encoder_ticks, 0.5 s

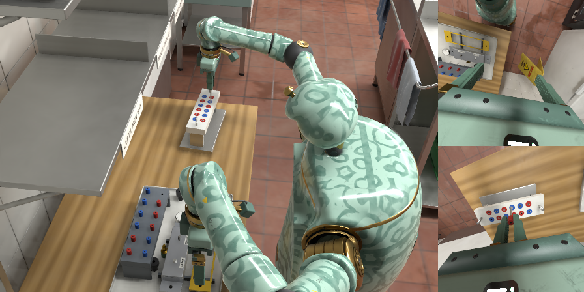R joints 100 83 -83 83 134 -126 50, 407 -577 225, 0 0 -100, 10 99 0, 12. L joints 157 53 -120 126 164 -109 98, 322 230 352, 0 0 -100, 0 100 0, 110. Torso joints 352. Base. Camera 233 870 1221, 7 -75 -66, -99 -11 2
3185,2995,1106,2996,3569,617,2618,12,3840,2653,682,3485,3919,813,3163,110,352,0,0,2048

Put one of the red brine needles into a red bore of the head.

3159,2931,1139,2730,3494,637,2404,9,3840,2653,682,3485,3920,813,3164,110,352,0,0,2048
